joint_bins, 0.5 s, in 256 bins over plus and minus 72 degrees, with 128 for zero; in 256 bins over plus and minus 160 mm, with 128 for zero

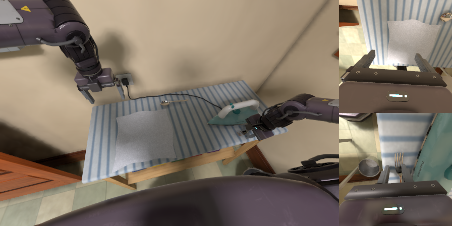R joints 9 105 -47 113 -40 -1 8, 340 -472 28, 17 2 -99, 98 13 17, 32. L joints 128 28 -124 94 -73 31 151, 516 161 249, 0 0 -100, 0 -100 0, 110. Torso joints 776. Base. Camera 127 -17 627, 57 -12 -81, -20 -98 0

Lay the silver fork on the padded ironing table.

127 124 132 109 124 139 116 57 128 128 128 128 128 128 128 255 128 128 128 128
